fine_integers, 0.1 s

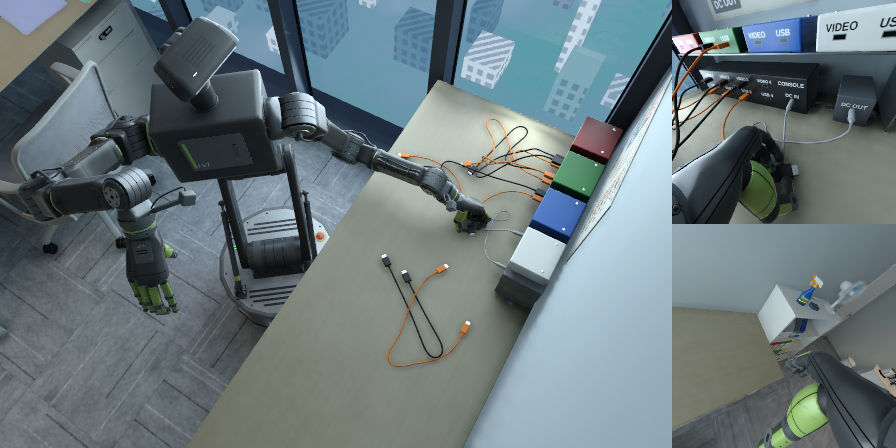R 502 -49 525, 0 0 -100, 100 0 0, 96, tips 15 -12 123, 21 106 124, 4 106 125, -13 107 122, -28 104 102. L 244 688 2, 48 4 -88, 10 -99 1, 12, tips 17 -29 107, 17 -67 109, 6 -43 74, -10 -40 66, -21 -39 60. Base. Camera 924 322 1526, -45 -3 -89, 10 99 -8
50163,-4941,52492,-22206,-22218,35,9600,1495,-1205,12306,2111,10566,12424,395,10633,12532,-1254,10669,12163,-2815,10436,10223,24421,68751,206,-30191,-1533,-7781,1176,1743,-2852,10667,1709,-6740,10865,649,-4317,7431,-1015,-3994,6608,-2129,-3918,5987,0,0,0

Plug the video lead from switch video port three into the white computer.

50162,-4940,52488,-22206,-22218,36,9600,1492,-1200,12307,2112,10562,12425,393,10631,12533,-1256,10666,12164,-2816,10434,10224,24403,68640,101,-30211,-1544,-7779,0,1741,-3087,10460,1815,-6072,10565,649,-4317,7181,-1015,-3994,6358,-2129,-3918,5738,4,0,-1
